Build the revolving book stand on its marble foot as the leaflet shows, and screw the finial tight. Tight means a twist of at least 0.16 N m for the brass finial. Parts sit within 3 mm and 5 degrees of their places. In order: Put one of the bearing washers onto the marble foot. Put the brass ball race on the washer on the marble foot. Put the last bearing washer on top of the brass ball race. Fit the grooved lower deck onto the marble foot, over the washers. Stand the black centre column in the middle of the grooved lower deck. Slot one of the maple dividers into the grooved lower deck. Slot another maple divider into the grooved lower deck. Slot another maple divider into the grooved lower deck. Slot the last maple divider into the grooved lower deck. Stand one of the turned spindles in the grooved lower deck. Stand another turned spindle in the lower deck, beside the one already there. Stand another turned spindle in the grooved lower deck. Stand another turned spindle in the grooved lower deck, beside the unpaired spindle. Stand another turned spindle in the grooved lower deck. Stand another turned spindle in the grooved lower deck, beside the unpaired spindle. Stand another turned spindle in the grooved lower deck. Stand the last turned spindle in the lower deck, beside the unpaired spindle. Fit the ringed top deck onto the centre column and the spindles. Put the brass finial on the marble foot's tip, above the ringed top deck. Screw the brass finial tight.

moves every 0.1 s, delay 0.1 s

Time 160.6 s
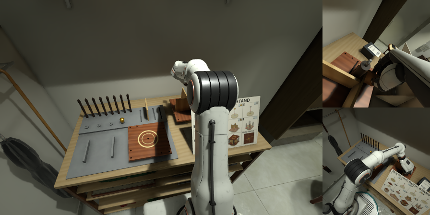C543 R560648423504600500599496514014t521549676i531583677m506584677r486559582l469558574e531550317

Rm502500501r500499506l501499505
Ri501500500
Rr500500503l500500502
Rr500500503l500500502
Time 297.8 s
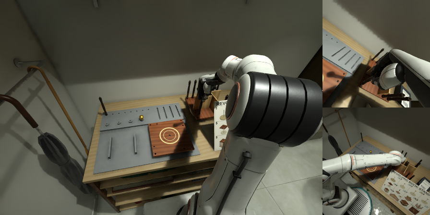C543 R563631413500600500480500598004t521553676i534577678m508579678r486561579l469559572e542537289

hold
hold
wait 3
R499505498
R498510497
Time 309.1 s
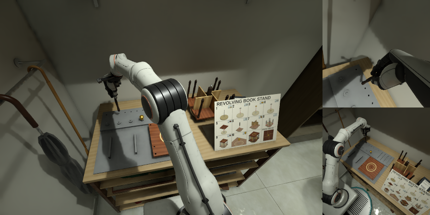C543 R426636426500600501430499572004t521554676i534576678m509581678r486560580l469559573e503558317

R555493498499493499500
R556493497498493499500
R554493497498492500500
R555494498499492500500
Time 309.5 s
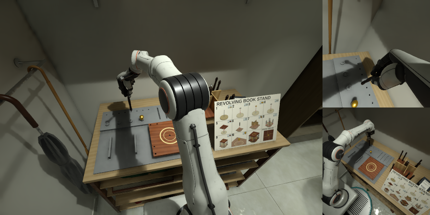C543 R449633426499600501423499563004t521554676i534576678m509581678r485561580l469559572e514551314

R555495497499492499500
R556495497498491499500
R555495497498491499500
R555495498499492499500
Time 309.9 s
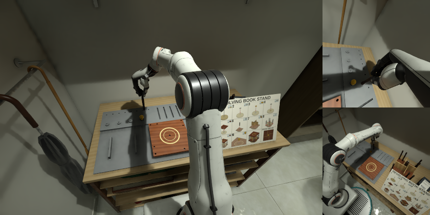C543 R472631425499600501415499553004t521554676i534576678m509581678r485561580l469559572e523548312

R556495497499492499500
R555496497498492500500
R555496498498492499500
R555496498498492499500
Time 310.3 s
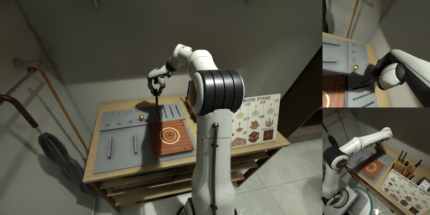C543 R496629424499600501409499542004t521554676i534576678m509581678r485561580l469559572e531548313

R554496498498492499500
R555496499499492499500
R555497499499492499500
R554496499498493500500m499494497
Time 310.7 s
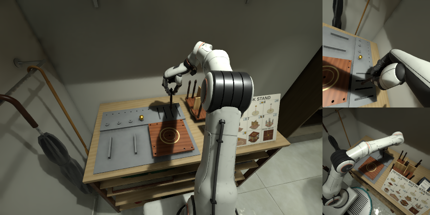C543 R519627424499600502405499530004t521554676i534576678m509581678r485561580l469559572e539550316

R553497499498494499500
R554497499498494499500
R554496499499494499500
R552497499499495499500
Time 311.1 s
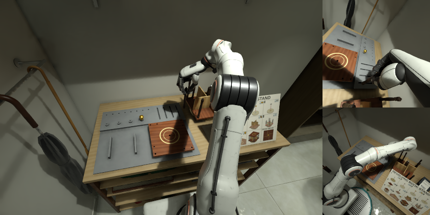C543 R542626424499600501402499521003t522554676i534576678m508580678r485561580l469559572e548556322

R545497498498497499500
R535499498498498499500
R525499498499498499500
R513499498
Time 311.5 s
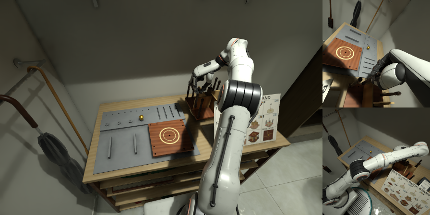C543 R560625424499600500401499516003t522554676i534576678m508580678r485561580l469559572e557564327

hold
hold
hold
hold
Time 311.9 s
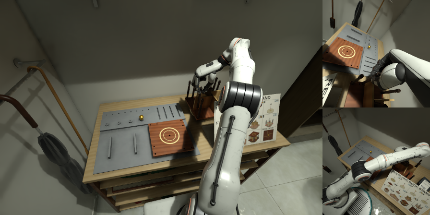C543 R562625424500600500401500515003t522554676i534576678m508580678r485561580l469559572e558566328

hold
R498500498
hold
hold
hold
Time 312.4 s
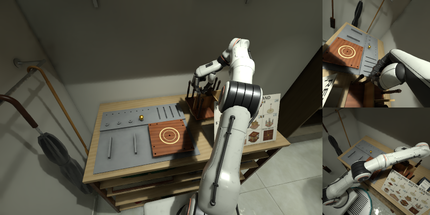C543 R562625424500600500401500515003t522554676i534576678m508580678r485561580l469559572e558565328

R499499499
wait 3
R499505498501500502500
R499511497501500504500
R500513497501500503500
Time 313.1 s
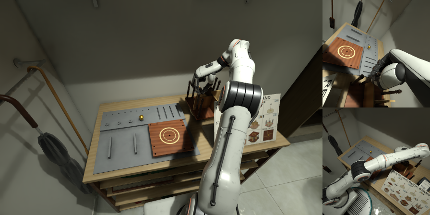C543 R561627424498600500401498515003t522554676i534576678m508580678r485561580l469559572e558565328

R500510499i499497499
R499505499
hold
hold
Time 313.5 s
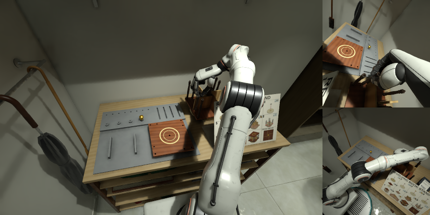C543 R561631424496600501401496515003t522554676i534576678m508580678r485561580l469559572e559565328

hold
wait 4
R501505498
R502511497
R502511497
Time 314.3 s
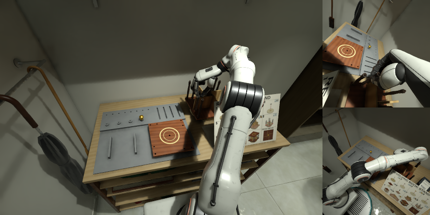C543 R561632423496600501401496515003t522554676i534576678m508580678r485561580l469559572e559565327

R500507498
R499505499
R499505500t499508498
R500505500
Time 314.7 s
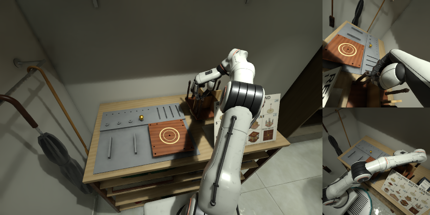C543 R562636423496600501401496515003t522554676i534576678m508580678r485561580l469559572e559565327

R500505499
hold
hold
hold
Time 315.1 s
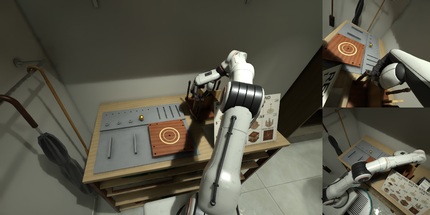C543 R562638423496600501401496515003t521554676i534576678m508581678r485561580l469559572e559565328

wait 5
Rt500504499i500498500m500497499
Rt500501500i500499500m500499500
Rt500499500i500501500m500501500
Rt500498500i500502500m500502500
Rt500498500i500503500m500502500
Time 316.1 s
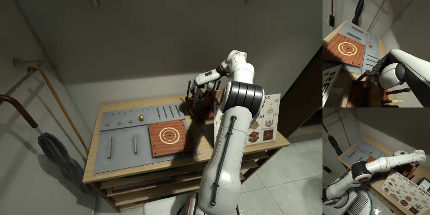C543 R562638423496600501401496515006t521553677i534577678m508582678r485561580l469559572e559565328

Rt500497500i500503500m500503500
Rt500494500i500509500m500506500r500497504l501498503
R499499499t500495500m500504500r501496505l501496505
Rm500501500r500498508l501498507
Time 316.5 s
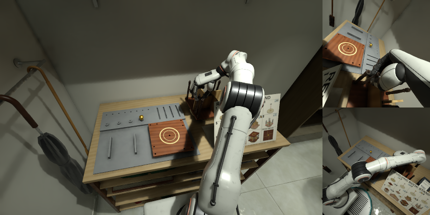C543 R562638423496600501401496515017t521548677i534584678m508587678r486559582l469558574e559565328

Rr500499505l500499504
Rr500500503l500500503
Rr500500503l501500502
Rr500500503l501500502
Rr500500503l501500502
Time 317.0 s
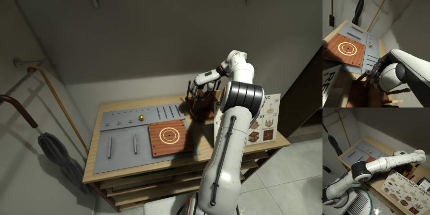C543 R562638423496600501401496515020t521546677i534587678m508587678r486557589l469556581e559565328

Rr500500503l500500503
Rr500500503
hold
hold
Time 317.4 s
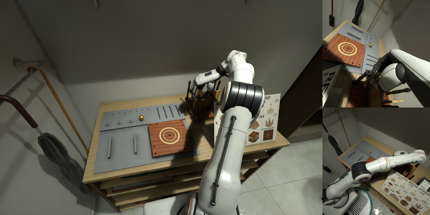C543 R562638423496600501401496515020t521546677i534587678m508587678r486557594l469556584e559565328

hold
R500487499t500496500i500504500m501504500
R500473499t500498500i500502500m501503500
R500464499t500493500i500507500m500507500
R499463499t500491500i500508500m500509500
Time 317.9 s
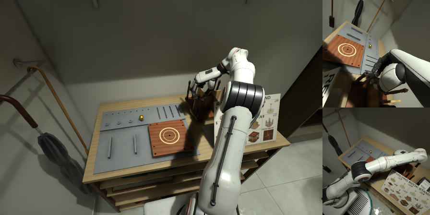C543 R562633423496600501401496515025t521543677i534590678m509590678r486557594l469556584e559565327

R499469499m500507500
R499477499
R499488499
hold
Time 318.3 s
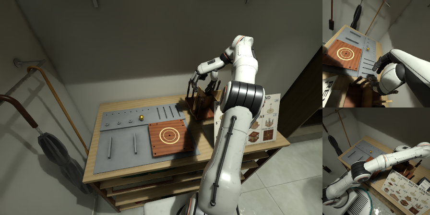C543 R562619423496600502401496515042t521535677i534598678m509598678r486557594l469556584e559565327

hold
hold
B499494500
B497484500
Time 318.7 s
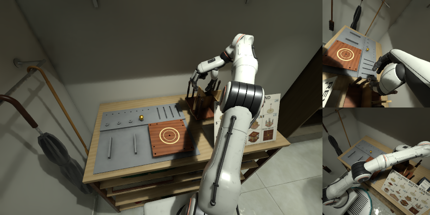C543 R562619423496600501401496515042t521535677i534598678m509598678r486557594l469556584e559565328

B495473500
B493463500
R502499499 B491454501
B490446501
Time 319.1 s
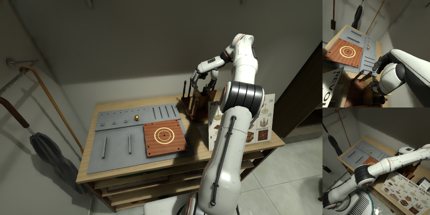C543 R562619423497600501401497515042t521535677i534598678m509598678r486557594l469556584e559565328

B489441500
B489438500
B488435500
B488435500
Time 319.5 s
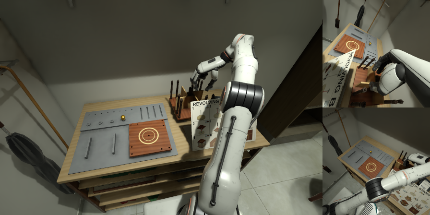C543 R562619423496600501401496515042t521535677i534598678m509598678r486557594l469556584e559565328

B488438500
B489442501
B490448501
B492455500
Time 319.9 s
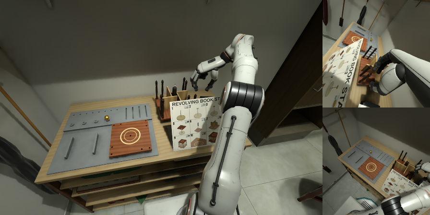C543 R562619423496600501401496515042t521535677i534598678m509598678r486557594l469556584e559566328

B493464500
B495475500
B498487500
hold
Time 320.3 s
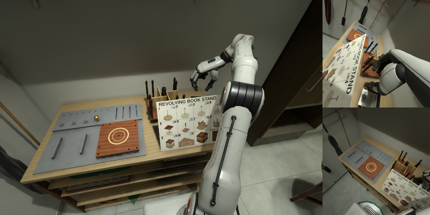C543 R561619423496600501401496515042t521535677i534598678m509598678r486557594l469556584e558566328

hold
hold
hold
hold
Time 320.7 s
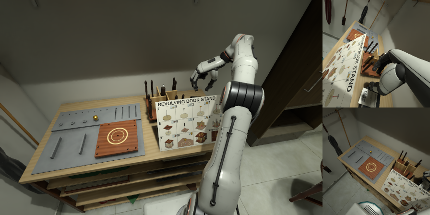C543 R562619423496600501401496515042t521535677i534598678m509598678r486557594l469556584e559565328

hold
hold
R486499497501496498500
R471498495501492496500
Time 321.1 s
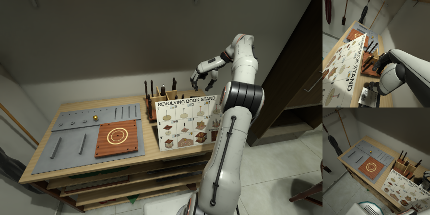C543 R561619423496600501401496515042t521535677i534598678m509598678r486557594l469556584e559565328

R455496494502489494500
R448496493502487493500
R445497492502486493500
R446497492503485493500
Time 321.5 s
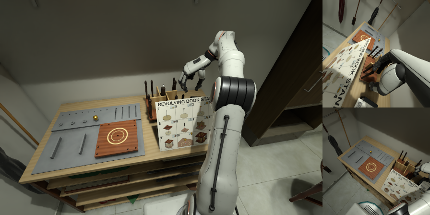C543 R542618421505600504400505497042t521535677i534598678m509598678r486557594l469556584e549559325

R446497491503485493500
R446498490503485494500
R447500488503485495500
R448501487504485495500
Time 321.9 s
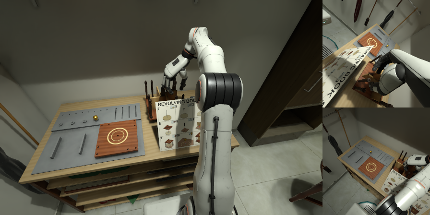C543 R519618418514598511405517475042t521535677i534598678m509598678r486557594l469556584e537554322

R450503485504484495500
R451505482504484495500
R454508479504484495500
R456510476504484496500
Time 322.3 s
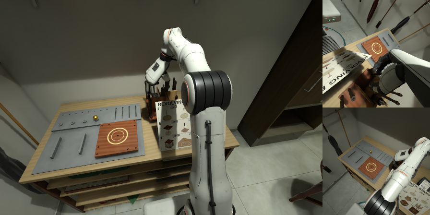C543 R498620411520596522415528454042t521535677i534598678m509598678r486557594l469556584e527550316

R459513474505484497500
R462515471505484497500
R466518468505483497500
R468520466505483497500
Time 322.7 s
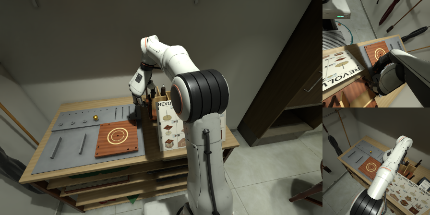C543 R480627401519592534431537438042t521535677i534598678m509598678r486557594l469556584e520546307

R472521465504484497500
R474522463504483498500
R476523462505483498500
R477524461505483498500
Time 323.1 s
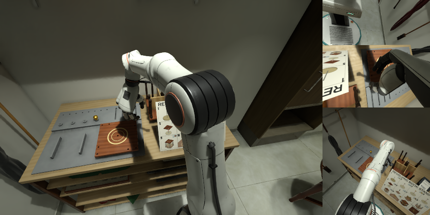C543 R467637386514588546451546426042t521535677i534598678m509598678r486557594l469556584e517541297

R479524462504483499500
R480524462504483499500
R480524464504483499500
R480525463504482499500
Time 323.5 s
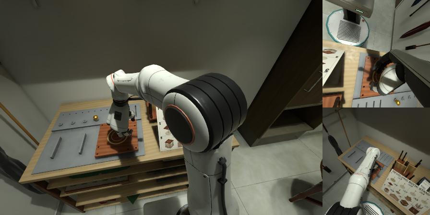C543 R457648370504583555473554420042t521535677i534598678m509598678r486557594l469556584e517538288

R480524464504483500500
R480524465504483500500
R481523467504483500500
R482521471504484501500
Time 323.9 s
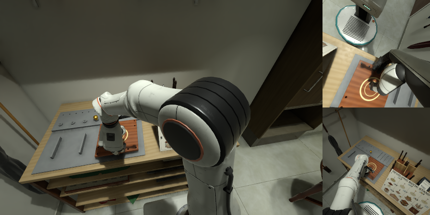C543 R447659356491579561495561421042t521535677i534598678m509598678r486557594l469556584e516537283

R485516477502487501500
R489512483501491501500
R495506492500495501500
hold
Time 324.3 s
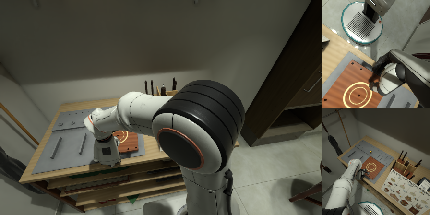C543 R440666347480576562508564424042t521535677i534598678m509598678r486557594l469556584e514537280

hold
hold
hold
hold
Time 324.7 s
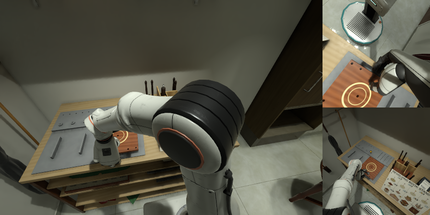C543 R440666347479576561508564423042t521535677i534598678m509598678r486557594l469556584e514537281

R502499501
hold
hold
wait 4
R500508502499500499500
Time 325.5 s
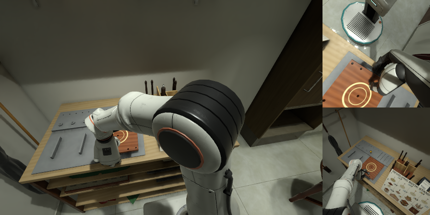C543 R440666347479576561508564423042t521535677i534598678m509598678r486557594l469556584e514537281

R499516504497500498500
R498520506496500498500
R497518506497500499500
R499515503498500499500
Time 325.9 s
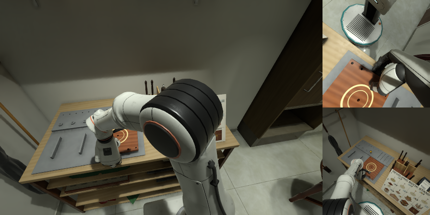C543 R439673349481579558510560421042t521535677i534598678m509598678r486557594l469556584e509540285

R500510501
R501507500
R501505500
R501503500
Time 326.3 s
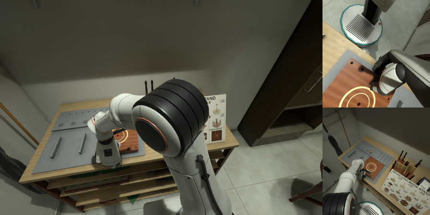C543 R439677349482580557511559420041t521535677i534596678m509598678r486557594l469556584e505542288

Ri500503500
Ri500504500
Ri500505501
Ri500506501m500502501
R501499502
R500497504i500507502m500503501
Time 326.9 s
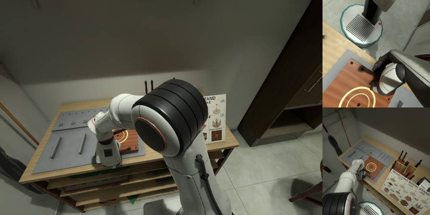C542 R439677349482580557511559420041t521534677i533596677m509597678r486557594l469556584e505542289

R499497509
R499499513501500501500m500500499
R500500512506500503500
R501500507511501505500m500499500
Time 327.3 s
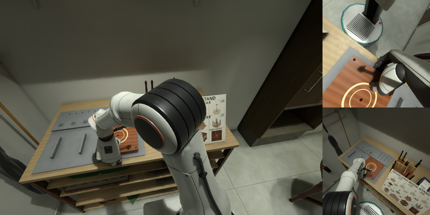C543 R438676354482579558510560421044t521534677i533599679m509599678r486557594l469556584e504542290

R501499502513501504500
R500498499513500502500i501502500
R499498498512500500500
R499497497512501499500i500499499
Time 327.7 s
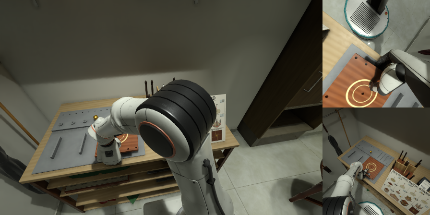C542 R438675355479567571507573432044t521534677i534601679m509597678r486557594l469556584e507540286

R499497498512501498500i500497499
R499497499512500498500
R499497499511500499500m500501500
R500497499511500499500t501503500i500498500
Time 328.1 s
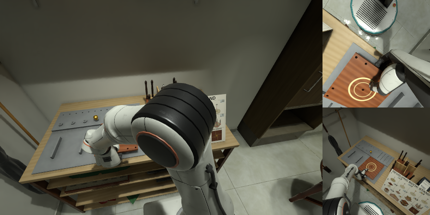C542 R437674355482555581509583445043t521534677i534599678m509598678r486557594l469556584e506540282

R500497500511500499500t501505500i500496500m500499500
R500497499511500500500t500505500i500501500m500499500
R500496498510500502500t500505500
R501495498510500502500t500504500
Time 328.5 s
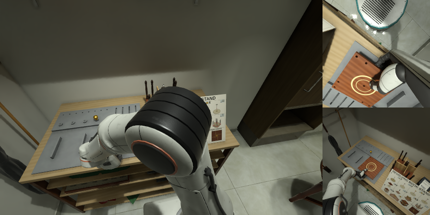C543 R437672355482542589509591459038t521539677i534599678m509599678r486557594l469556584e504540280

R502496497510500502500t500504500
R501497497510500502500t500504500
R502497496511500502500t500504500
R502498496511500502500t500506500
